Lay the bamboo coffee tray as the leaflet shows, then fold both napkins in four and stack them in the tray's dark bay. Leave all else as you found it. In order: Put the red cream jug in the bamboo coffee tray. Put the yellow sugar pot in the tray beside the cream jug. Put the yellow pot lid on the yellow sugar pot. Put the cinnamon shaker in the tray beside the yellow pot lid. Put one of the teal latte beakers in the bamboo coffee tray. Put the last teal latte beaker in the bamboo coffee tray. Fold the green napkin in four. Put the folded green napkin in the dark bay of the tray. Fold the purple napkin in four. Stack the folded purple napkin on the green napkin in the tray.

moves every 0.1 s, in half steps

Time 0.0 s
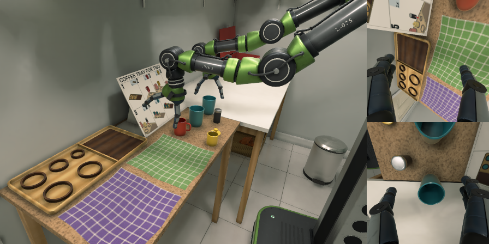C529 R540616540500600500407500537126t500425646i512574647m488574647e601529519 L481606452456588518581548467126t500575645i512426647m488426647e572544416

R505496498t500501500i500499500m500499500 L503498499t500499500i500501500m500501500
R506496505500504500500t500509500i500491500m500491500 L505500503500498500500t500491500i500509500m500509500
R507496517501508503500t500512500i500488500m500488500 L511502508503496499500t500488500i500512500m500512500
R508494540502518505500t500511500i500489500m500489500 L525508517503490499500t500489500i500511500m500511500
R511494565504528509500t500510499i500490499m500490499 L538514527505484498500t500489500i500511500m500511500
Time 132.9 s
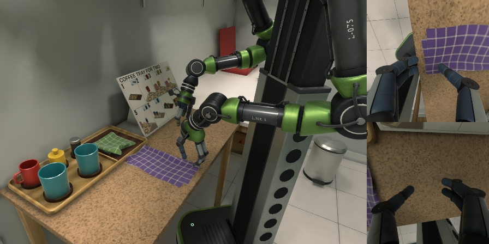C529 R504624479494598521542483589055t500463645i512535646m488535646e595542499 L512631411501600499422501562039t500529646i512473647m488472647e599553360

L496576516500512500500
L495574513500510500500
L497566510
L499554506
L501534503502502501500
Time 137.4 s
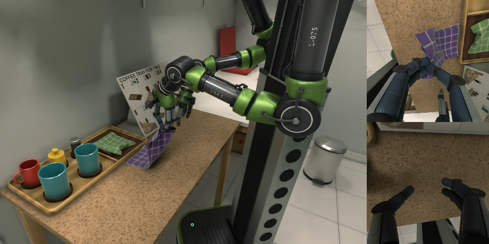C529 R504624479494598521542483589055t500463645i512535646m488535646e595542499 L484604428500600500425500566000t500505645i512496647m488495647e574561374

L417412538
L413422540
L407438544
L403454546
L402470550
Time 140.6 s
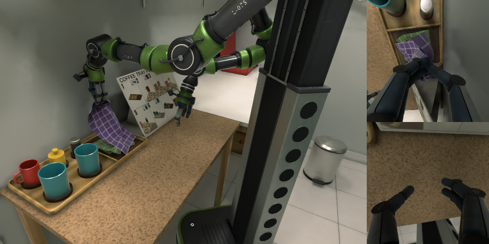C529 R503625479494598521542483589055t500463645i512535646m488535646e595542499 L416599462501600500424501565000t500505645i512496647m488495647e505537410

L483496493
hold
hold
L503498499499500502500
hold
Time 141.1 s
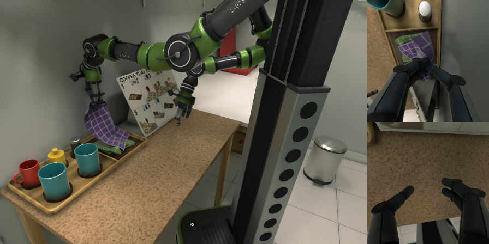C529 R503625479494598521542483589055t500463645i512535646m488535646e595542499 L413599461500600500421500562000t500505645i512496647m488495647e504535410

hold
hold
hold
hold
hold
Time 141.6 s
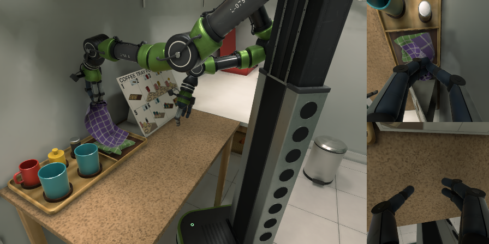C529 R503625479494598521542483589055t500463645i512535646m488535646e595542499 L413599461500600500421500562000t500505645i512496647m488495647e504535411

hold
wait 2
L505494496
L515476488500502500500
L530456477500506500500
L543438470500508500500
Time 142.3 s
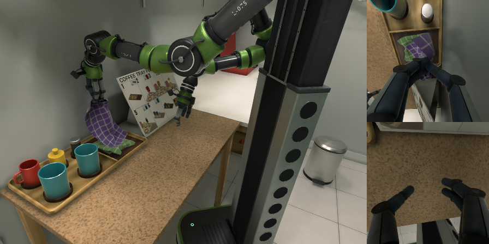C529 R503625479494598521542483589055t500463645i512535646m488535646e595542499 L415596460500600500422500563000t500505645i512496647m488495647e506538409

L550430465500510500500
L553428464501510498500
L556432462501510498500
L560442459499510497500
L565456457498510499500
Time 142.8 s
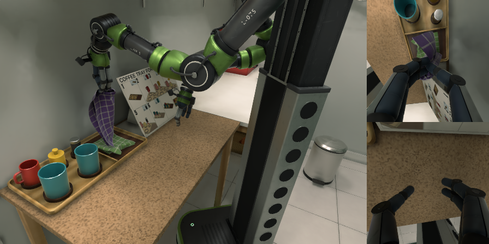C529 R503625479494598521542483589055t500463645i512535646m488535646e595542499 L427580451500600500427499569000t500505645i512496647m488495647e515546403

L571472456498510499500
L573484455500510500500
L576494454501508498500
L576498454501508498500
L574500453499508497500
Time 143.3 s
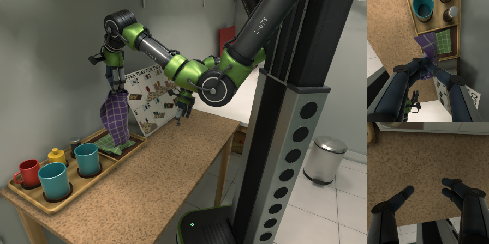C529 R503625479494598521542483589055t500463645i512535646m488535646e595542499 L442578441499600501432499573000t500505645i512496647m488495647e527554396

L572500457498508499500
L567502458498508499500
L560502464
L540500476501504498500
hold
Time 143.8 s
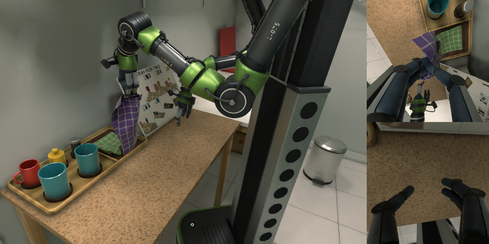C529 R504624479494598521542483589055t500463645i512535646m488535646e595542499 L454578434500600500435499576000t500505645i512496647m488495647e538558390

hold
L503500499
hold
hold
hold
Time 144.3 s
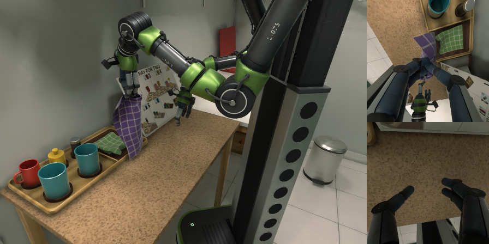C529 R503625479494598521542483589055t500463645i512535646m488535646e595542499 L455578434500600500435500576000t500505645i512496647m488495647e538559390

hold
hold
hold
hold
hold
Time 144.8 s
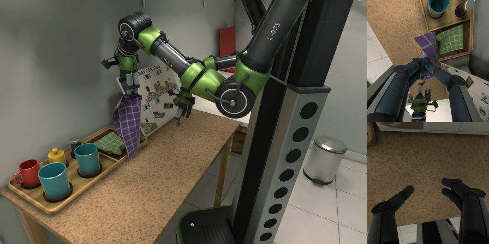C529 R503624479494598521542483589055t500463645i512535646m488535646e595542499 L455578434500600500435500576000t500505645i512496647m488495647e538559390

hold
hold
hold
hold
hold
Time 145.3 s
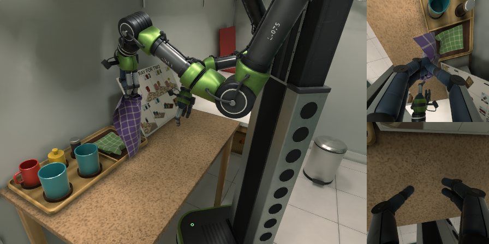C529 R504624479494598521542483589055t500463645i512535646m488535646e595542499 L455578434500600500435500576000t500505645i512496647m488495647e538559390

hold
hold
hold
hold
hold
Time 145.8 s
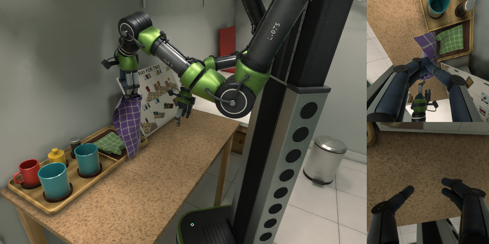C529 R503624479494598521542483589055t500463645i512535646m488535646e595542499 L455578434500600500435500576000t500505645i512496647m488495647e538559390

hold
hold
hold
hold
hold
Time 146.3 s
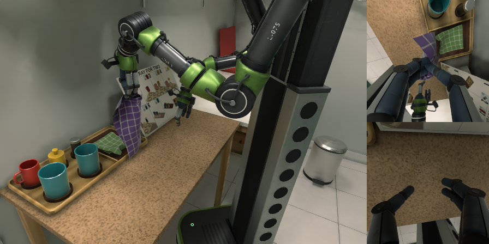C529 R503624479494598521542483589055t500463645i512535646m488535646e595542499 L455578434500600500435500576000t500505645i512496647m488495647e538559390

hold
hold
hold
hold
hold
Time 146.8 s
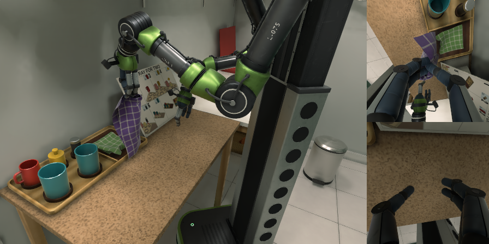C529 R504624479494598521542483589055t500463645i512535646m488535646e595542499 L455578434500600500435500576000t500505645i512496647m488495647e538559390

hold
hold
hold
hold
hold
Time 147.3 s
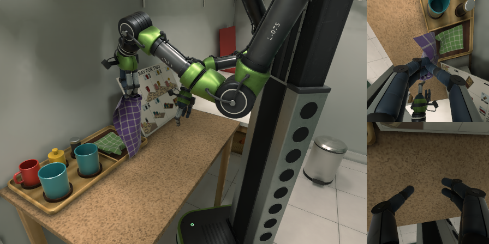C529 R504624479494598521542483589055t500463645i512535646m488535646e595542499 L455578434500600500435500576000t500505645i512496647m488495647e538559390

hold
hold
hold
hold
hold
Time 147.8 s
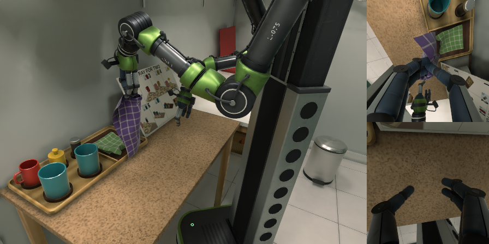C529 R504624479494598521542483589055t500463645i512535646m488535646e595542499 L455578434500600500435500576000t500505645i512496647m488495647e538559390

hold
hold
hold
hold
hold
L525498491499510502500
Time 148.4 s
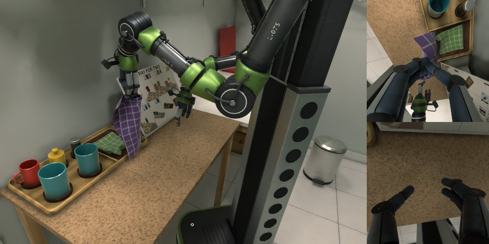C529 R503624479494598521542483589055t500463645i512535646m488535646e595542499 L455578434500600500436500577000t500505645i512496647m488495647e538559390

L549498480499518502500
L569496473500526500500
L571498472498528499500
L555510481498526499500
L527528496500522500500
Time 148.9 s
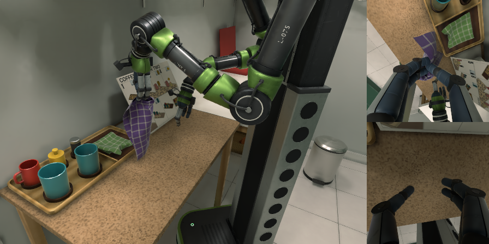C529 R504624479494598521542483589055t500463645i512535646m488535646e595542499 L467579429499600500450500587000t500505645i512497647m488495647e547561386

L491544513
L462552525
L438548535
L429540542
L419526546500500500500
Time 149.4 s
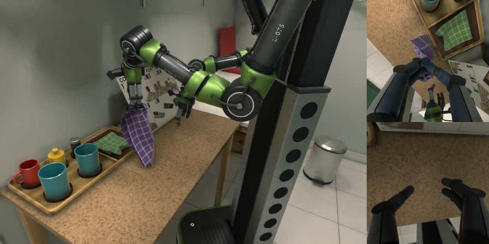C529 R503624479494598521542483589055t500463645i512535646m488535646e595542499 L457589436500600500454500589000t500505645i512497647m488495647e542560388

L416516548
L413508549
L413508549
L417510547
L422514545
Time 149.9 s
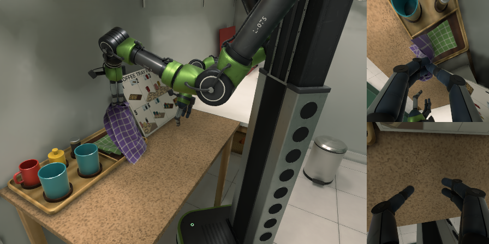C529 R503625479494598521542483589055t500463645i512535646m488535646e595542499 L438592446501600499454501589000t500505645i512497647m488495647e525553396

L428518543
L431522541
L432526539
L432526539
L436526536
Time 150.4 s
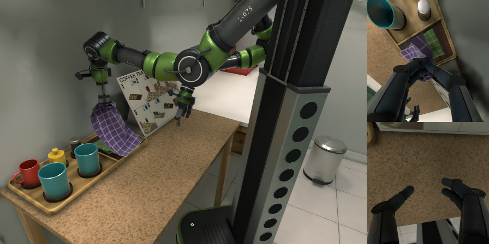C529 R503625479494598521542483589055t500463645i512535646m488535646e595542499 L423597456501600499454501589000t500505645i512497647m488495647e511543404

L444522534
L464514522
hold
hold
hold
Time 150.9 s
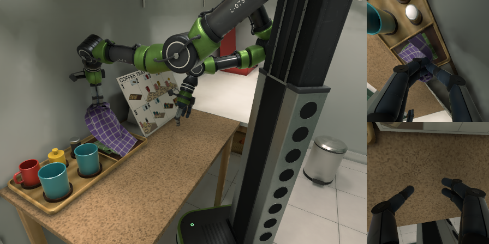C529 R503625479494598521542483589055t500463645i512535646m488535646e595542499 L416600459500600500454500589000t500505645i512497647m488495647e503535408

hold
hold
hold
hold
hold
hold
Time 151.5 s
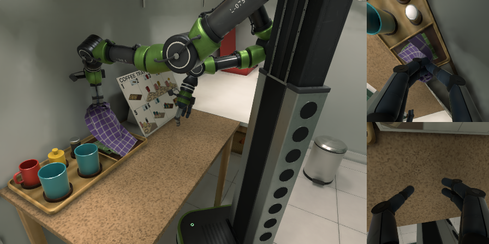C529 R503625479494598521542483589055t500463645i512535646m488535646e595542499 L416600459500600500454500589000t500505645i512497647m488495647e503535408

L501526503502498501500
L499554506502494501500
L500578509502490501500
L506582505499486502500
L524576497495480497500
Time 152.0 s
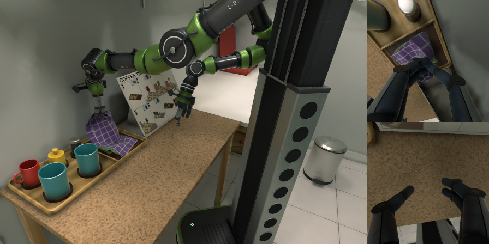C529 R503625479494598521542483589055t500463645i512535646m488535646e595542499 L416613461500600500448500586000t500505645i512497647m488495647e500532410

L547566488491474495500
L565554480489470492500
L576546476485470490500
L577542473485472490500
L576544472488474489500
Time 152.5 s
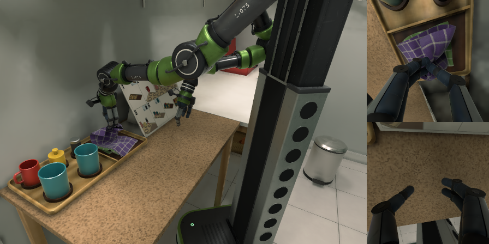C529 R504624479494598521542483589055t500463645i512535646m488535646e595542499 L430624456508599491432512573000t500505645i512497647m488496647e509540409

L565544475491480491500
L555542477492486494500
L549542480496492495500
L546542481
L543542482
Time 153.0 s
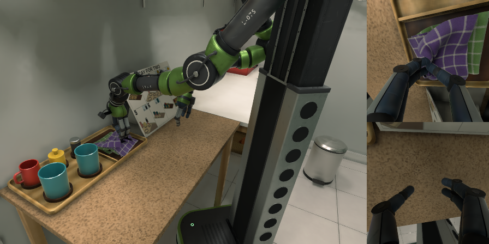C529 R503625479494598521542483589055t500463645i512535646m488535646e595542499 L440633452513599488427517566000t500505645i512497647m488496647e517546406

L539540482t500480489i500517491
L529526488t500490493i500508494m500507495
L517512493t500508499i500491499m500491499
L509500496t500519501i500482500m500485500
L507498495t500523502i500482500m500478501
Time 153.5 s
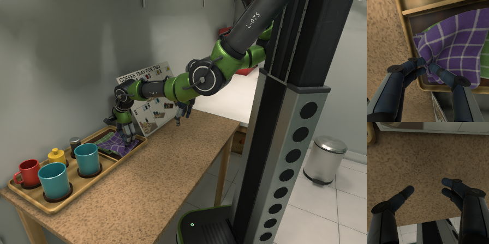C529 R503625479494598521542483589055t500463645i512535646m488535646e595542499 L446638450513599488427517566004t500511644i512490646m488490646e521549404

L507496495i500483501m500483501
L506496497t500507500m500491500
L506496497i500495500
L506496497
L508496497
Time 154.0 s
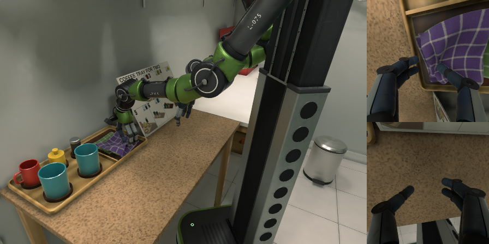C529 R503625479494598521542483589055t500463645i512535646m488535646e595542499 L447638449513598488427517566036t500527645i512474647m488474646e523550403

L508496497
L509496496
L507492495
L507472495503500504500
L507448495505500507500
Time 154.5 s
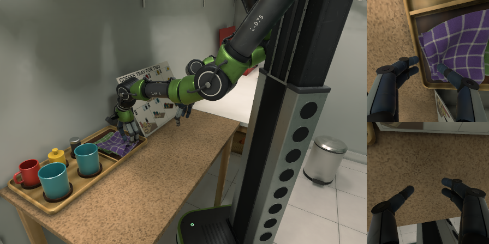C529 R503625479494598521542483589055t500463645i512535646m488535646e595542499 L448636448512599489427517566036t500527645i512474647m488474646e525552402

L513430493508500511500
L517418489511500513500t500504500i500495500m500495500
L527404478513500514500t500510500i500490500m500490500
L536394467515500515500t500509500i500491500m500491500
L534404457510500512500
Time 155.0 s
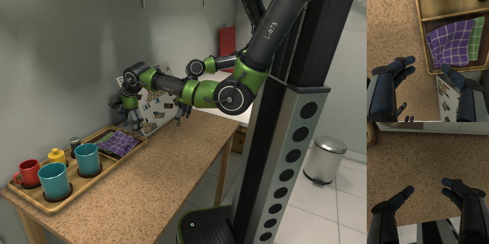C529 R503625479494598521542483589055t500463645i512535646m488535646e595542499 L452616445502600498426503567052t500535645i512466647m488466646e539558393

L529424454505500507500
L518454466
hold
hold
hold
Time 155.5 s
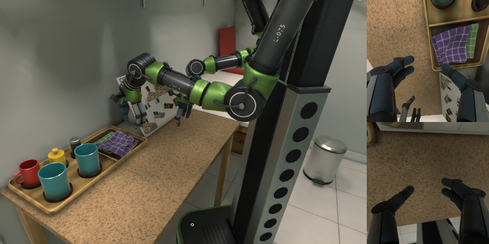C529 R504624479494598521542483589055t500463645i512535646m488535646e595542499 L455608439500600499426500567055t500536645i512465647m488465646e545560389

L500498500
L501498498
hold
hold
hold
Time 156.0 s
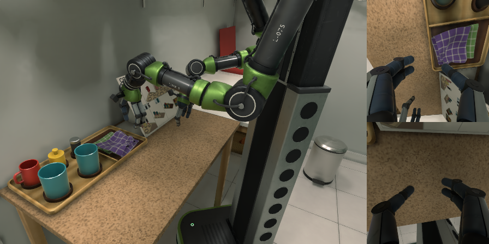C529 R504624479494598521542483589055t500463645i512535646m488535646e595542499 L455608439500600499426500567055t500536645i512465647m488465646e545560389

hold
hold
hold
hold
hold
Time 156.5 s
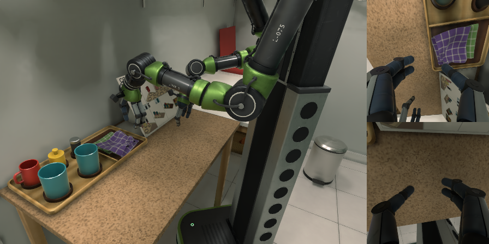C529 R504624479494598521542483589055t500463645i512535646m488535646e595542499 L455608439500600499426500567055t500536645i512465647m488465646e545560389

done
